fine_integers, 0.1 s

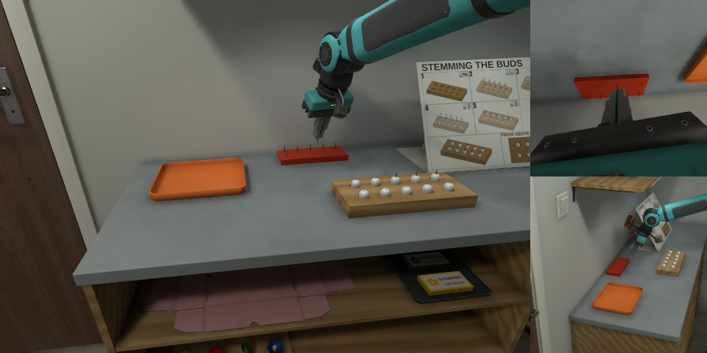R 779 -47 896, 41 -4 -91, 9 100 0, 1. Camera 107 411 1155, 82 -37 -43, -42 -91 -3
77910,-4672,89606,1264,27147,-278,128

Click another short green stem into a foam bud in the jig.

70989,-5901,90711,1260,27182,-300,28
